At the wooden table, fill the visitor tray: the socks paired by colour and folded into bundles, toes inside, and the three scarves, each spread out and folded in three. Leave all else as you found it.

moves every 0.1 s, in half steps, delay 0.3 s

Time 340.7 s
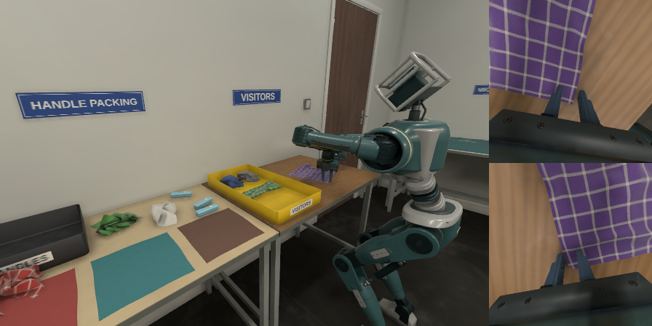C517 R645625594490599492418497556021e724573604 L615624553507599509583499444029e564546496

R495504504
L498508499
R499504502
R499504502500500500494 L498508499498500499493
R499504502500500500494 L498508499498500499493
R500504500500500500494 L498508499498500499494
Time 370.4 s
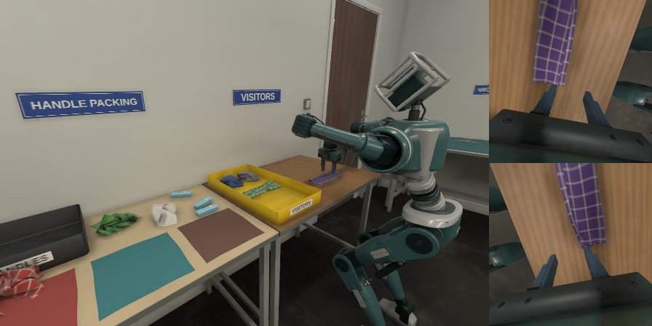C517 R654602572487599496439495579051e729552606 L609602537507599512562505421051e559530475

R489490514498500499500e493488500 L492490514e505492504
hold
R500500500
hold
R496512499500500500493 L500510503500500500495
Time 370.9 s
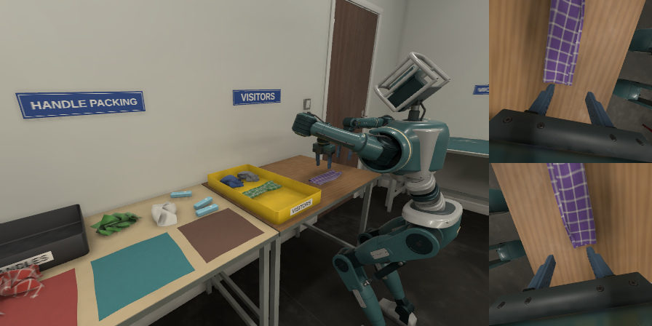C517 R651598577490599492439500579060e726549606 L606598542510599507561500421060e560529477

R490534497502500501500 L507532510
R484548495503502502489 L511548516502500501494
R484552495505502504500 L514550515
R484548495505500504495 L513546512502500501497
R488544496 L510544510
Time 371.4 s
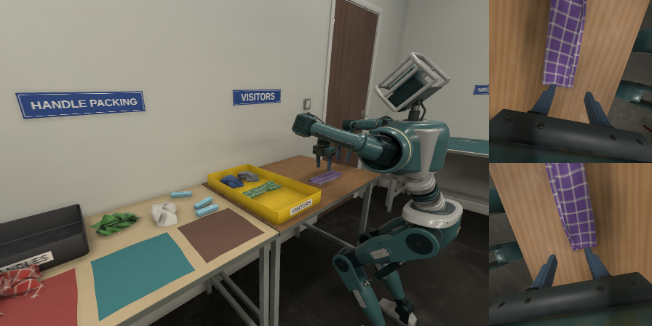C517 R648605576489599494439498579047e724552606 L607605544509599508561501421049e560531481

R490540497502500501500 L507540508
R494536498 L505534506
R496534499502500501500 L502532504
R497530500 L502530501
R500528500 L502526501
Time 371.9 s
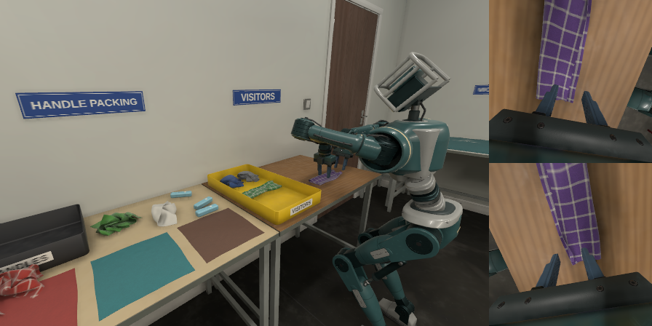C517 R645617575488599496439495579042e721558606 L609616546508599508561501421046e561537487

R500524500 L500524500e501506506
R500522500 L501522498501500498500e499504502
R500518500 L500518500
R500514500 L500514500
hold
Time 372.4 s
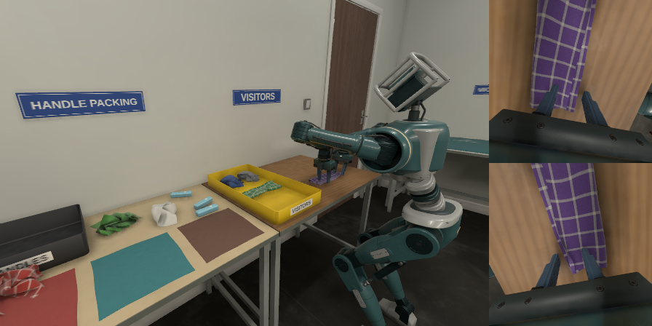C517 R645624575487599497439495579042e720561606 L609623546509599508561501421046e561540489

hold
hold
R499504502 L498502503
R496504505500500500492 L495502506500500500491
R495504506 L495502506
R493504510502502501485 L495502506500500500487
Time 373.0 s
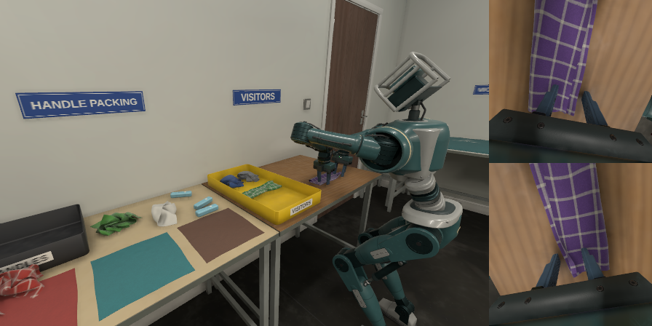C517 R645624575487599496439495579042e720562606 L609624547509599509561502421046e561541489

R492504511 L494502508
R493504510500500500490 L494502508498500499490
R493504510500500500490 L494502508498500499490
R495504506500500500493 L495502506500500500492
R496504509 L494504508
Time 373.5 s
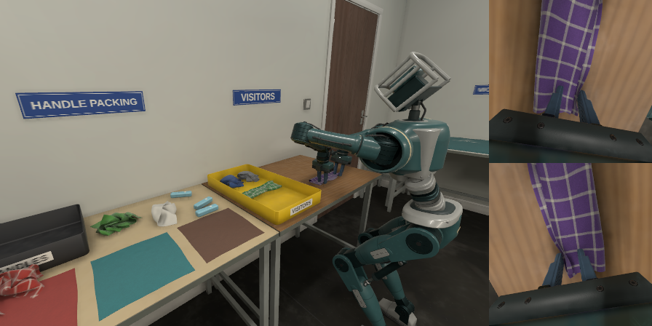C517 R643625577488599496439495579018e719562606 L607624549509599509561502421019e561541490

R496504509 L493504510
hold
R499504502
R499504502500500500500
R499504502500500500494 L499504502500500500494
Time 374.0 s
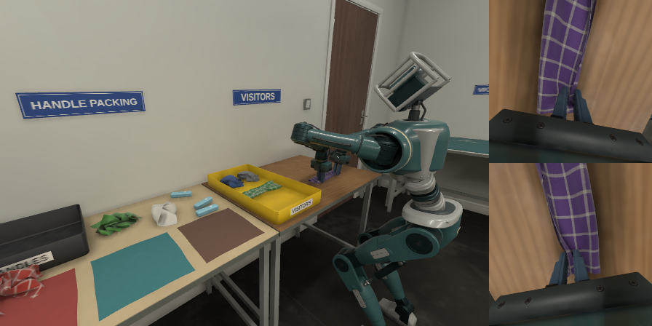C517 R642625578487599497439495579012e719562606 L606624550509599509561502421012e561541490

R502504501500500500494 L499504502500500500494
R502504501
hold
hold
hold
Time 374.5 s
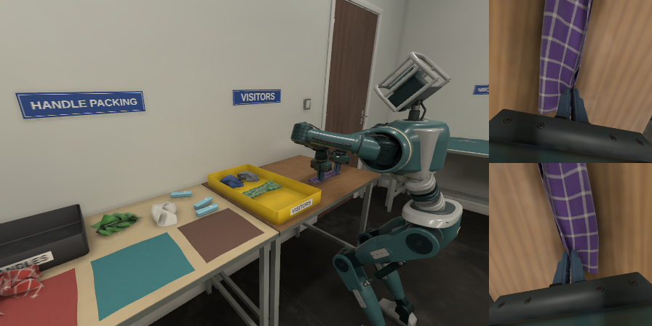C517 R642624579487599497439494579005e719562606 L606624551509599509561502421004e561541490

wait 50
R500492503495500496500 L497490500497500500500
R499478504492500494500 L495476504496500499500
R498468506 L494468505498500499495
R495464506497498498495 L494466505
R493462510 L491460508
R492458511500500500500 L490458513502500501500
R490454513504502501500e496470502 L489456514503500502500
